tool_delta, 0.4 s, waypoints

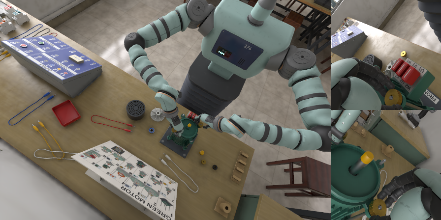R 145 686 242, -1 100 1, 58 2 -82, 23, tips 12 21 104, 20 58 105, 5 56 104. L 280 686 273, 1 100 -2, 78 -2 -63, 23, tips 13 -22 104, 20 -58 105, 5 -58 105. Base. Camera 1659, 13 89 44, 99 -15 0

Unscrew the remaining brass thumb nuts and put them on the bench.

R500501500499501588501t500499500i500499500m500500500 L499499499502500588501t500501500i500501500m500501500 B500500500
